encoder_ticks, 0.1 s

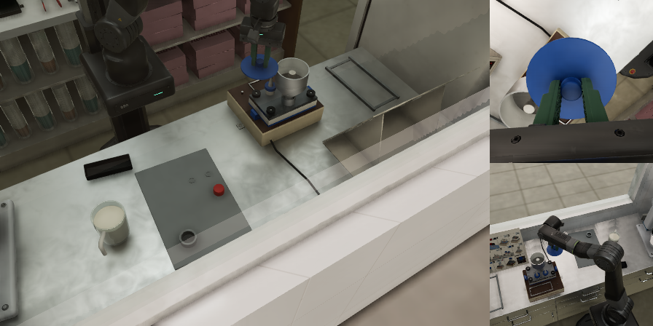R joints -36 28 68 0 84 81, 511 253 319, 0 0 -100, -70 -71 1, 22. Torso joints 491. Base. Camera 1285 -295 1099, -50 34 -80, 52 85 3
1633,2371,2822,2047,3001,2971,22,491,0,0,2048

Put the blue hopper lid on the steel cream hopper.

1573,2434,2735,2051,3023,3030,1,491,0,0,2048
